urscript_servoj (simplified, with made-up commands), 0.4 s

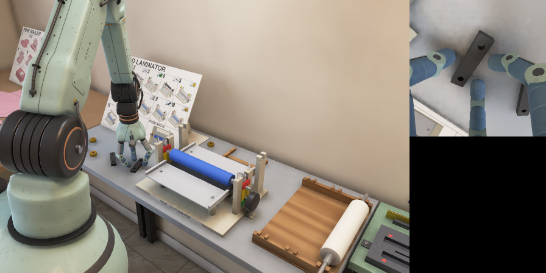R joints -30 32 124 -13 18 -71, 322 205 23, 0 0 -100, -40 92 0, 36, tips 0 -36 147, 18 11 147, -18 10 147. Torso joints 279. Base. Camera -254 -571 644, 67 55 -49, 63 -77 0
servoj([-0.5290, 0.5601, 2.1618, -0.2211, 0.3142, -1.2474])
rq_move(191)
set_thumb([0.000, -0.036, 0.147])
set_index([0.018, 0.011, 0.147])
set_middle([-0.018, 0.010, 0.147])
set_torso([0.279])
set_base([0.000, 0.000, 0.0000])

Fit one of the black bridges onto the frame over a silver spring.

servoj([-0.5282, 0.5793, 2.1604, -0.2351, 0.2948, -1.2334])
